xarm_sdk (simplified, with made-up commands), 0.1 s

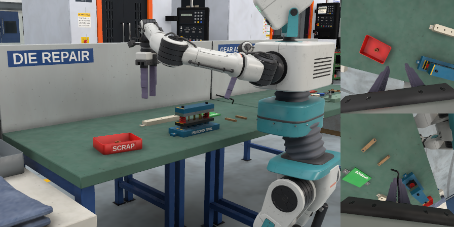R 450 -175 130, 8 45 -89, -61 73 31, 5. L 482 338 198, 0 0 -100, 29 -96 0, 55. Base. Camera -593 1431 448, 65 -73 -21, -75 -66 1
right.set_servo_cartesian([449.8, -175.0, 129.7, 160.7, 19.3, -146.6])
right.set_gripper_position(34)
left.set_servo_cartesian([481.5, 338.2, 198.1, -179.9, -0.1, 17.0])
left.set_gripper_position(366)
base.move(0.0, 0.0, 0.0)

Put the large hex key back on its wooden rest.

right.set_servo_cartesian([445.9, -192.4, 116.9, 171.4, 19.1, -136.0])
right.set_gripper_position(0)
left.set_servo_cartesian([481.4, 338.0, 198.2, -179.9, -0.1, 17.0])
